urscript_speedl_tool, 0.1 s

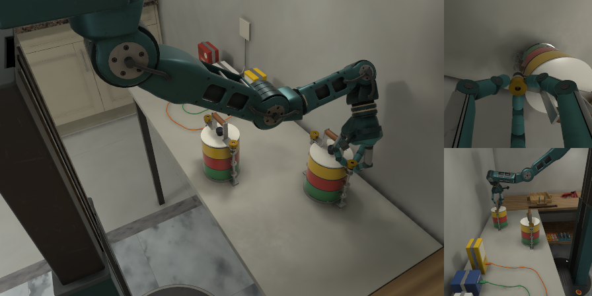R 335 679 699, -1 100 0, -25 -1 97, 27, tips 0 -23 152, 19 11 151, -18 10 152. Base. Camera 860, -2 66 75, 100 4 0

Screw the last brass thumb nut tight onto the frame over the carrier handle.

speedl(in_tool([0.000, 0.000, 0.000, -0.02, 0.02, -1.95]), a=5)
rq_move(209)
set_thumb([0.000, 0.000, 0.000])
set_index([-0.006, -0.002, 0.012])
set_middle([0.014, -0.003, 0.007])
set_base([0.000, 0.000, 0.00])
